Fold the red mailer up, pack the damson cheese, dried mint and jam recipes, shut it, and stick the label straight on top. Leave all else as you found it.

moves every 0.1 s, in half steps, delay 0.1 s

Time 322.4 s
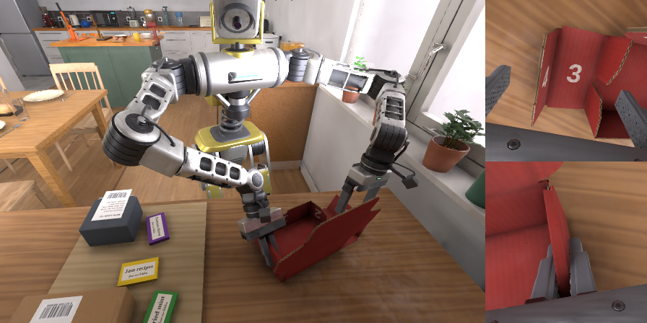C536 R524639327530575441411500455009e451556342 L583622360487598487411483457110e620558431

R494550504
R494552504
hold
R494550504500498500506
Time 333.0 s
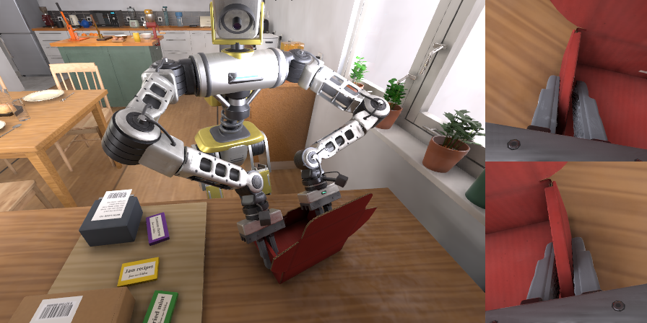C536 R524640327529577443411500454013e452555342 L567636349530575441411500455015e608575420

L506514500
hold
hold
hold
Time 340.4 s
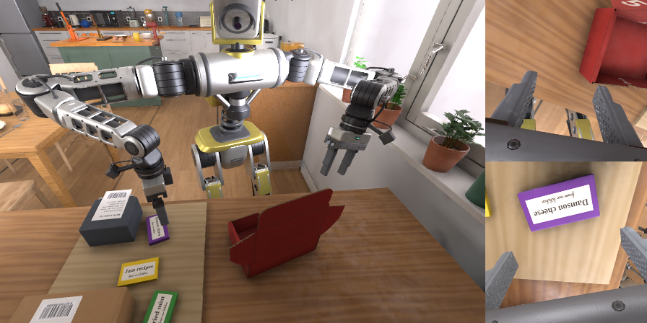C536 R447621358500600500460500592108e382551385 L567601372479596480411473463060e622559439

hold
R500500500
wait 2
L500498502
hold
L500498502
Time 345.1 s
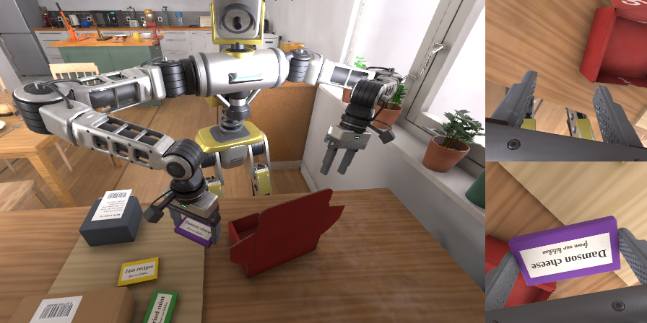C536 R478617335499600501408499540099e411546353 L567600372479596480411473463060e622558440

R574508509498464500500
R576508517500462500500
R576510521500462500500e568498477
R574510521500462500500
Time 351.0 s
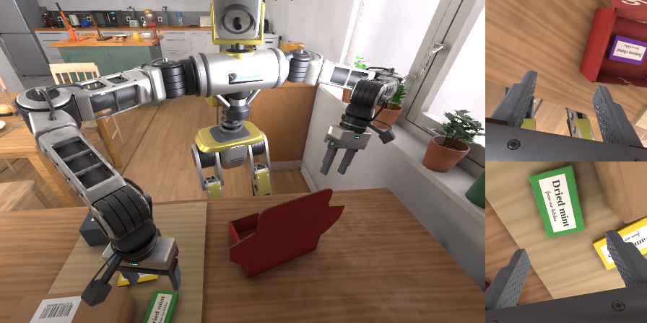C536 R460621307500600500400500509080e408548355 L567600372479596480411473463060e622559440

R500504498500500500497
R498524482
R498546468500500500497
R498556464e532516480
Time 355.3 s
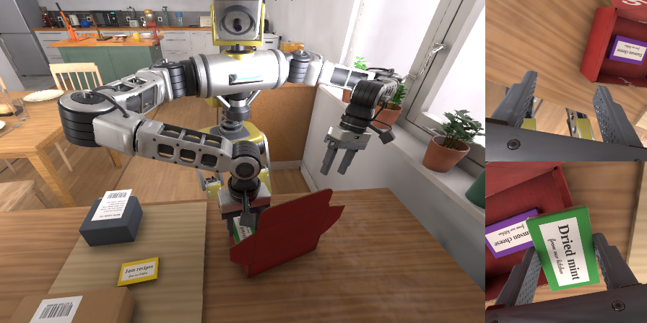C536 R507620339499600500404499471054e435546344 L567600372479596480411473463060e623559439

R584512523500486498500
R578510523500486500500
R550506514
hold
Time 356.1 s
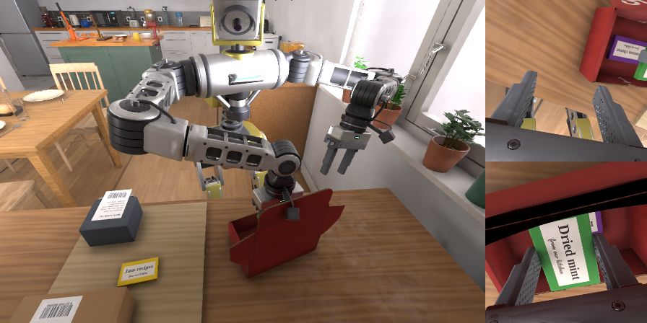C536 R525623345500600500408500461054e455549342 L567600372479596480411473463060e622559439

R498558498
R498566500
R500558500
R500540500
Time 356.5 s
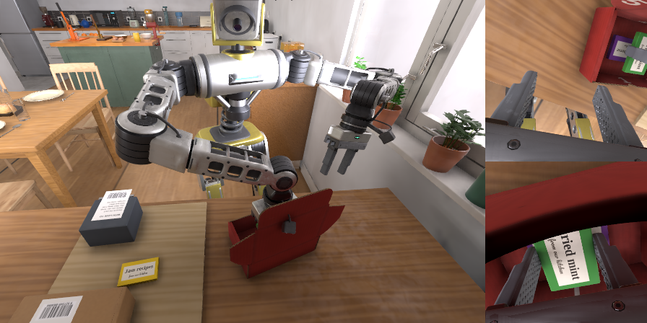C536 R524634344500600500408500461054e456555343 L567600372479596480411473463060e623559439

R500526500500500500514
hold
hold
R500500500
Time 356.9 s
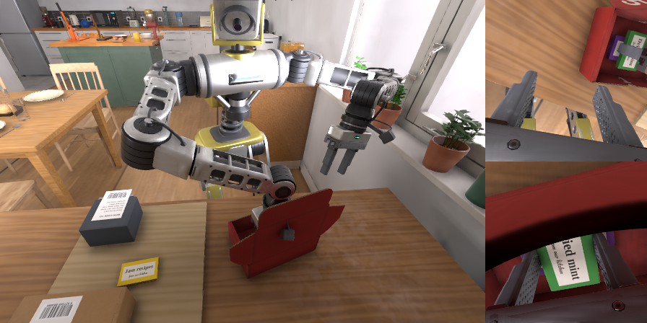C536 R524639344500600500408500462054e457558343 L567600372479596480411473463060e623559439

hold
hold
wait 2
R500472500
R498442500e490464496
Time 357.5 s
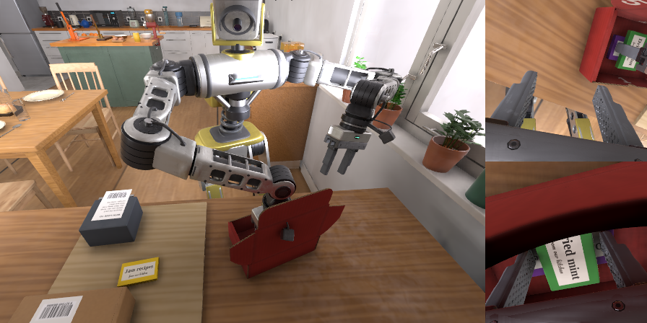C536 R524639344500600500408500462068e457558343 L567600372479596480411473463060e623559439

R492418498e484450496
R480414494500500500511e468450496
R448438486500502500500e440462500 Le500498500
R416470477500504500512
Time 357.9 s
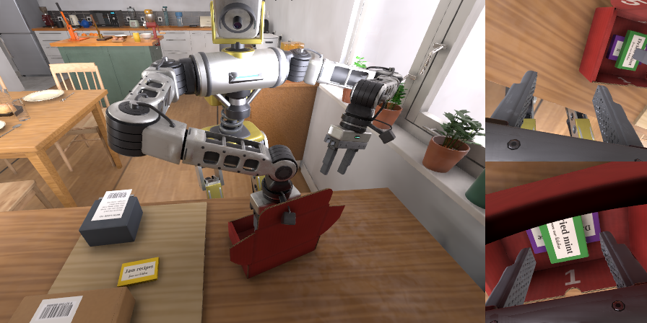C536 R522623344500600500408500462076e453549342 L567600372479596480411472463060e622558440

R400486471500506500500
R396488471500506500510
R396490473500506502500
R398490473500506502507
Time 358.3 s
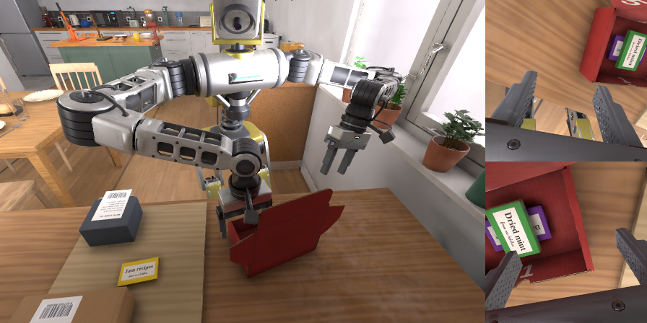C536 R502618338501600500406500465098e432546344 L567600372479596480411473463060e623558440

R398492473
R396492477502504500500
R396492483502506500500e418496549
R396494487500506502500
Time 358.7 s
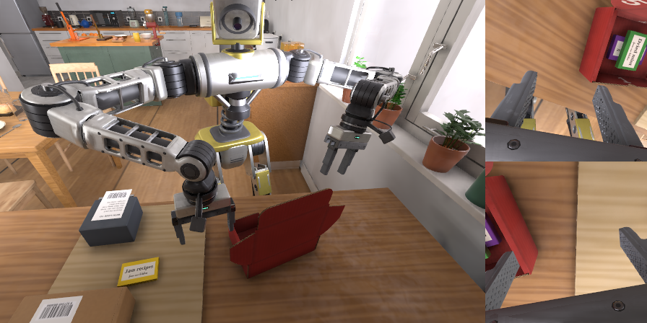C536 R480617333500600500405500468105e412546352 L567600372479596480411472463060e623558440

R394496489500506502500
R394496491500506500500
R394498493500506500500
R398504493500506502500
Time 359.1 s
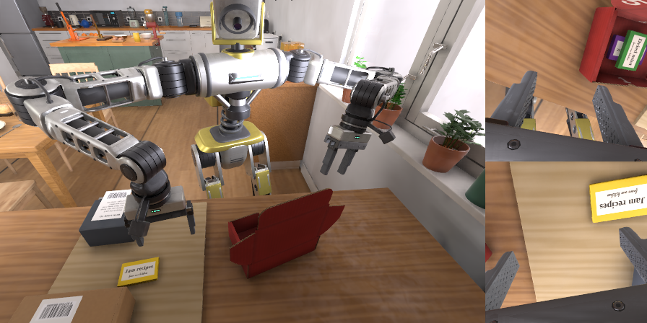C536 R457615330501600500404501473105e395547366 L567600372479596480411473463060e623558440

R416524493
R440540496500502500500
R470530498500502500500
R490512498
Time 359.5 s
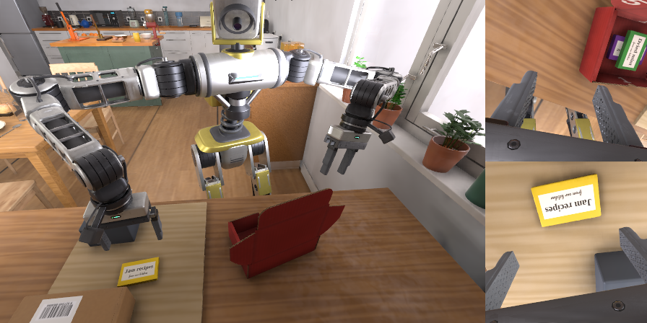C536 R439620329500600500403500475105e387549377 L567600372479596480411473463060e623558440

hold
hold
R506524484500502500497
R508548468
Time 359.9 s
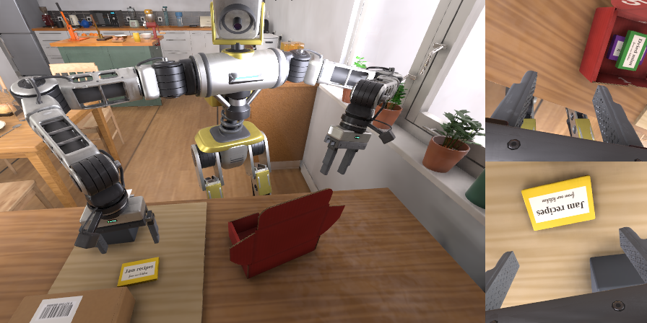C536 R438621329500600500403500476105e386550377 L567600372479596480411473463060e623558440

R508558466500502500500
R508554472
R504548482e522502470
R502542490
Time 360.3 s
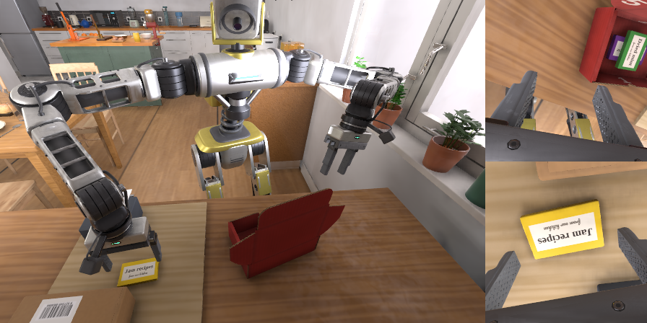C536 R439632322500600500403500478102e392551370 L567600372479596480411473463060e623558440

R500530496498502500497
R500522500
R500512500500500500500
hold
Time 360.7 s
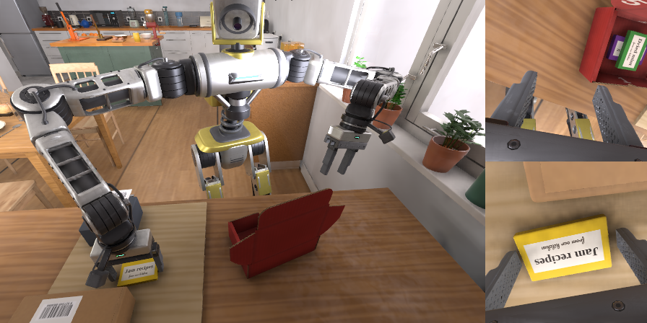C536 R440640321500600500402500478099e394551367 L567600372479596480411473463060e623558440

hold
R500498500500500500497
hold
R500500500500500500497
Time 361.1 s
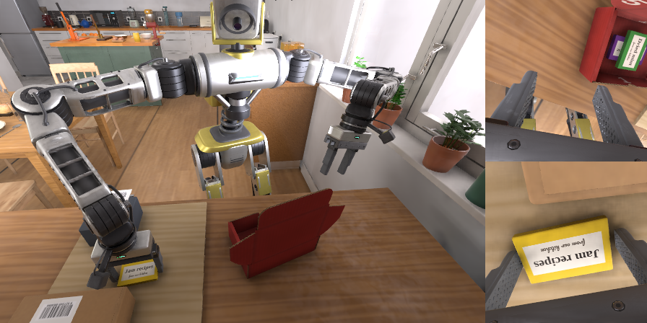C536 R440640321500600500402500478096e395552366 L567600372479596480411473463060e623558440

hold
R500500500500500500497
R500500500
R500500500500500500497
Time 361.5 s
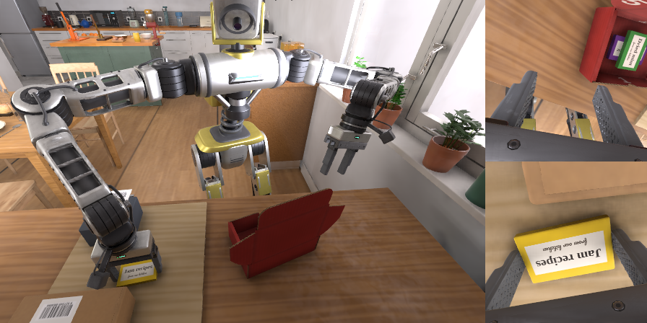C536 R440640321500600500402500478090e395552366 L567600372479596480411473463060e623558440

hold
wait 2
R500478500500500500497
R500454500
R500428500
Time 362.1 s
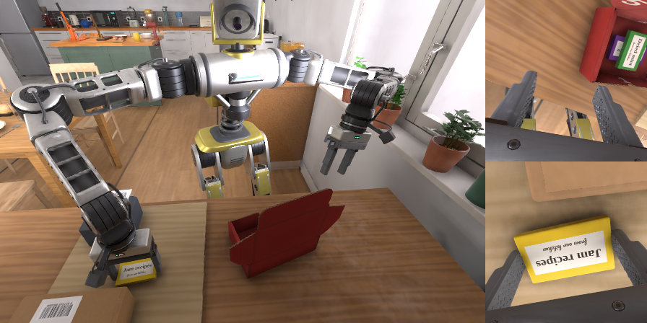C536 R440637321500600500402500478089e394551367 L567600372479596480411473463060e623558440

R504414500
R522414506500498500500
R544426512
R570456519500496500500
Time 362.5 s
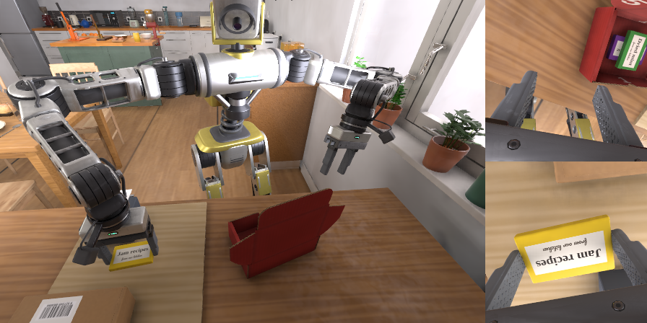C536 R443620322500600500403500477089e391549370 L567600372479596480411473463060e623558440

R590484525500494500500
R598500527502494500500e548486450
R598504527502494500500
R598504525500494500500
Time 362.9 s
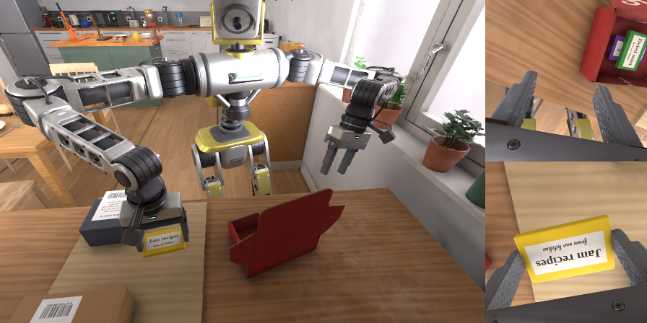C536 R462616327500600500404500474089e398546363 L567600372479596480411473463060e623558440

R596506527500494500500
R594506525500494500500
R592508525e574498459
R590510525500496498500e574494465
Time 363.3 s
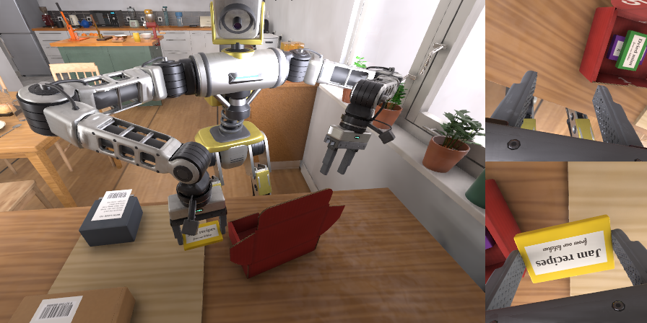C536 R482617333499600500405499469089e413545352 L567600372479596480411473463060e623558440

R586512525500494498500
R586510523500494500500
R588510523500494500500
R588512525500494500500
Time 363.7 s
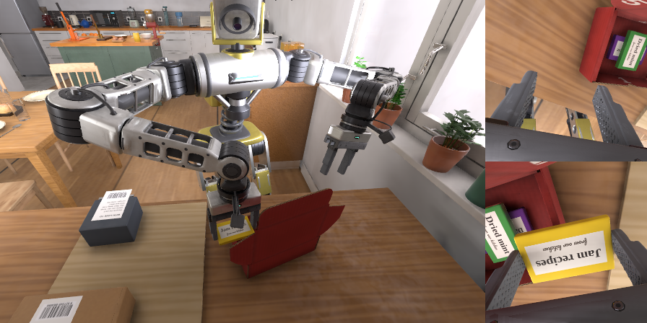C536 R502620338499600500406500466089e430545345 L567600372479596480411473463060e623558440

R586512523500494498500
R586510523500494498500
R580510523
R550506514500498500500
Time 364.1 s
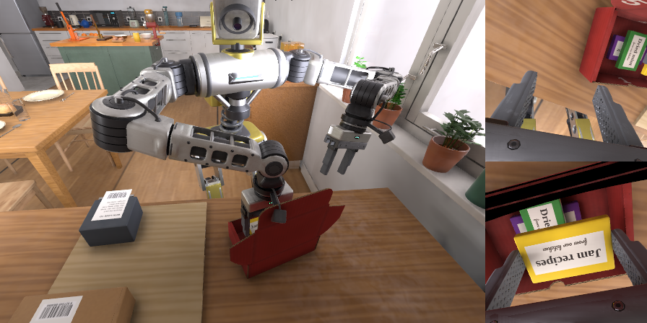C536 R520622343500600500408500462089e448548342 L567600372479596480411473463060e623558440

R518502504
hold
R498500500
R498504500
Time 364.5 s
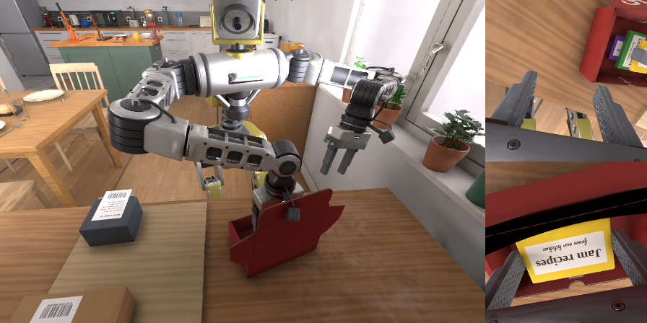C536 R525623344500600500408500461089e455549342 L567600372479596480411473463060e623558440

R498526500
R500548500
R500552500
R500544500e510518502
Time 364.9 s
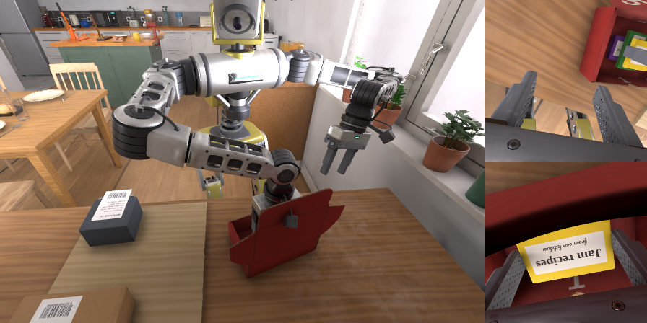C536 R524630345500600500408500461089e456552342 L567600372479596480411473463060e623558440

R500530500e506510502
R500520500498500500514e506504500
Re500504500
R500502500
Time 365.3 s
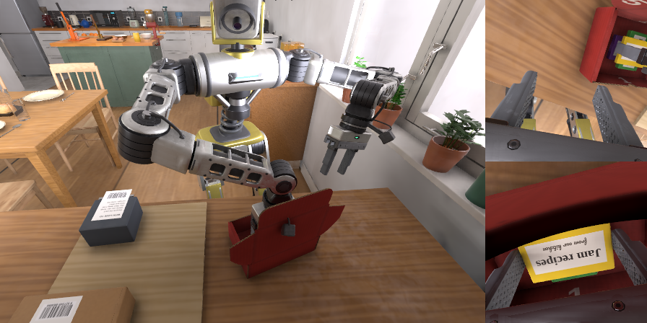C536 R524636345500600500408499461103e457555343 L567601372479596480411473463060e623558440

hold
hold
hold
hold
R500470500 L490492478496514498504
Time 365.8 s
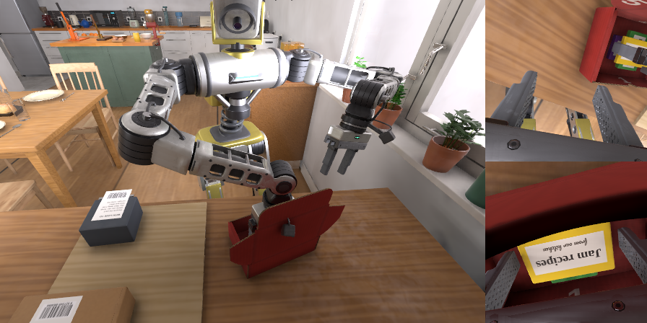C536 R524636344500600500408499461103e457555343 L567600372479596480411473463060e623558440

R498442500500500498495 L478484454490530494507
R486422494500500496500 L472480444488534492500
R470416492502500494486 L474480446490534492503
R448424486500500490500 L474480446490534494500
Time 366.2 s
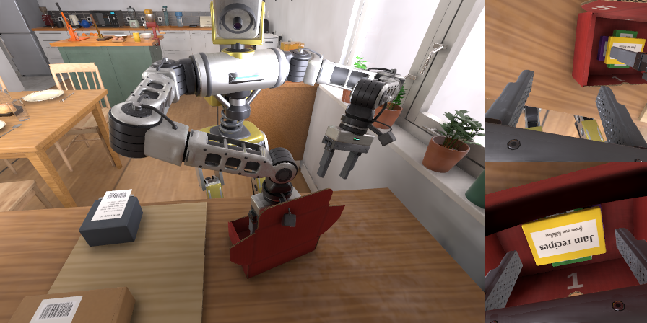C536 R523625344501600499408501461098e453550342 L563598364479595478405474480067e620558432

R426438479500500486487 L474480444488534494504
R416444477500500484500 L476480440488534494500
R420444475498498482494 L479484436490532494500
R434446469496488484500 L491494432492522496500
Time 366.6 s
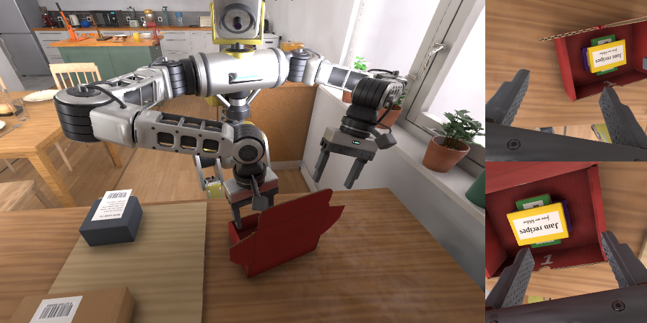C536 R509610340511599499408510461071e432544344 L558593352477595476403478507074e614556421

R452448466494478484500 L503504432496510498500
R476458466492470488500e456488522 L506506456498502498500
R494468468492466490505 L502502484
R504474472490464492500
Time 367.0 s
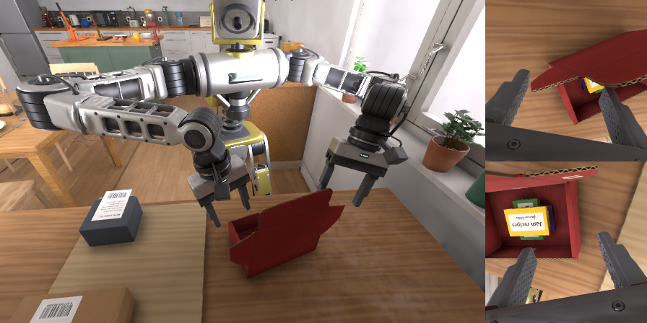C536 R498600333523597498417519448065e415542351 L557593339477594476403481518074e608556412

R508474472490464492503
R508476468490464492500
R512478464490466492500
R526490452494476494500
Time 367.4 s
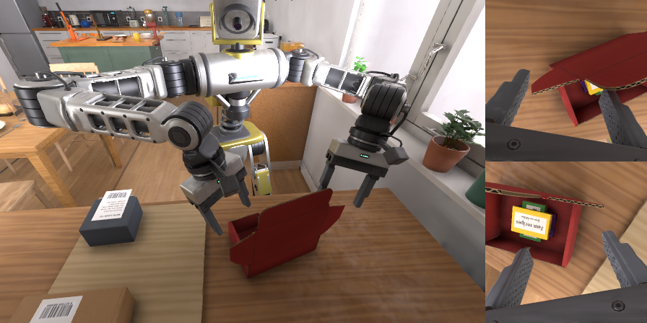C536 R499594327530595498435519426073e415541351 L557593339478594475403482518074e608556412

R536500444498488496500
R526504462498496498500
hold
R500500500
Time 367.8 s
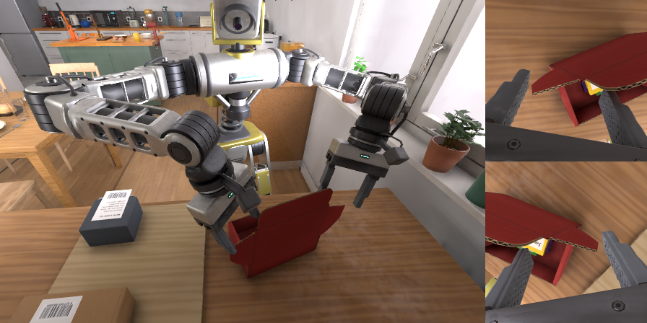C536 R505593317533594500445519419073e421542348 L558593339477594475403481517074e608556412

hold
hold
hold
R510526502502502500500 L492528496500498502500e498504498
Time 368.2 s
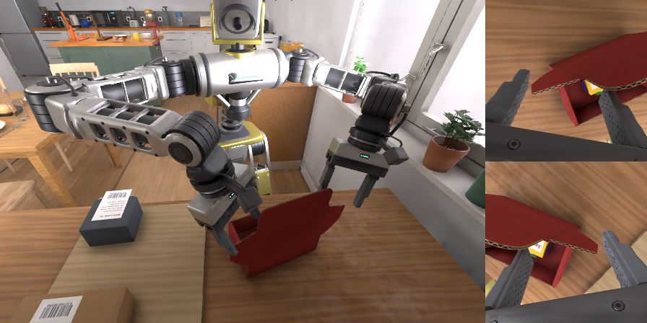C536 R505593317534594499445519419073e421542348 L557593339477594475403481517074e608556412

R518552504502504500496 L486554492502494502496e494516496
R518558504504510500500 L486556492504488504500e492526496
R512542506506520500500 L488540496504480504500
R504522508510528500500 L492522502506472506500
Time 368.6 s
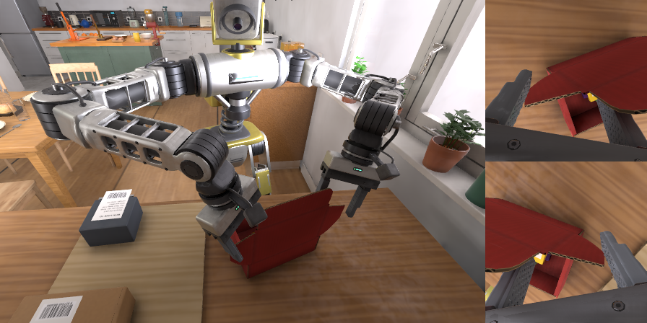C536 R508601318534594499442520421069e423545347 L555601338477594476403479513070e607559411

R500506508512532500496 L496508506508468508496
R496502508512532500500e496492502 L498500508508468510500
R496500508512534500500 L498500510508468508500
R496500508512534498500 L498500510508466508500
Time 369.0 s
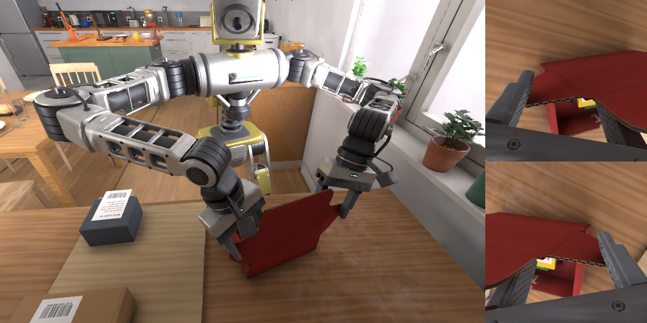C536 R508604319533594499426526438065e424546347 L554604339477594476404474490066e606561412

R496500506512534498496 L496500508508464508495
R496500510512534500500 L494500508508466510500
R500500512512534500496 L492500508508466510496
R500500512512534500500 L492500508508466508500
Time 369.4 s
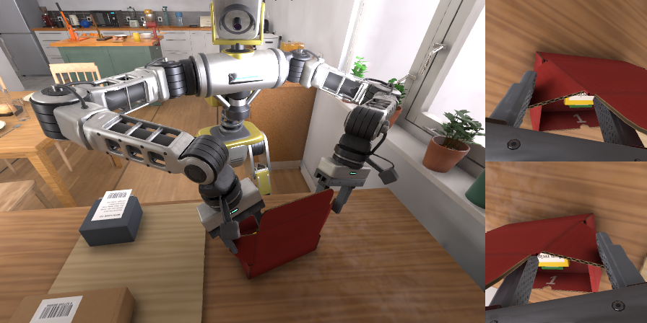C536 R508604321534594499413531461061e422545347 L553604341477594475411469465061e607562412

R502500512512534500495 L490500508508466508495
R502500512512534500500 L488500506508466510500e500498500
R504500512512534498494 L488500506508466510495
R506500512512534498500 L488500504508466510500
